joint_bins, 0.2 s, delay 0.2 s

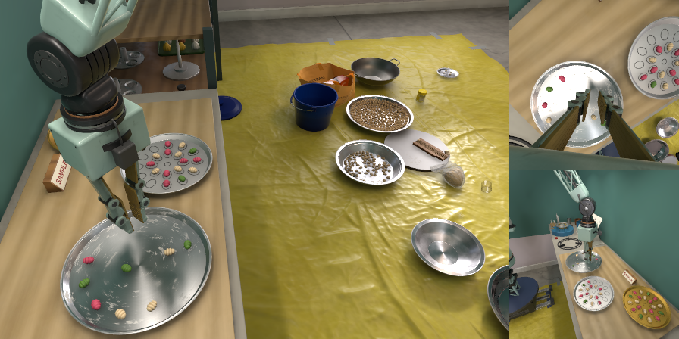R joints -59 50 94 -1 35 15, 461 723 83, 1 0 -100, 72 -70 1, 22. Torso joints 147. Camera -53 538 658, 73 -8 -68, -11 -99 0

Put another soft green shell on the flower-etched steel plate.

122 128 132 128 124 120 31 128
